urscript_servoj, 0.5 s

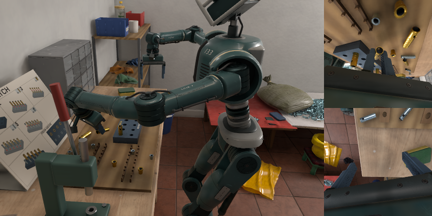R joints 101 78 -99 120 -87 90 -62, 370 -339 132, 0 0 -100, 97 25 0, 110. L joints 79 34 -85 63 -66 84 -99, 536 163 66, -24 -47 -85, 83 -55 7, 16. Torso joints 429. Base. Camera 252 1066 598, 4 -90 -42, -100 -5 3
servoj([1.7599, 1.3546, -1.7231, 2.0999, -1.5186, 1.5749, -1.0787]) # right
rq_move(0) # right
servoj([1.3809, 0.5934, -1.4919, 1.0954, -1.1457, 1.4713, -1.7331]) # left
rq_move(219) # left
set_torso([0.429])
set_base([0.000, 0.000, 0.0000])

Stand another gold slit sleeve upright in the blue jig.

servoj([1.6331, 0.6279, -1.6930, 1.7819, -1.7231, 1.4065, -1.2972]) # left
rq_move(255) # left
set_base([0.000, 0.000, 0.0001])
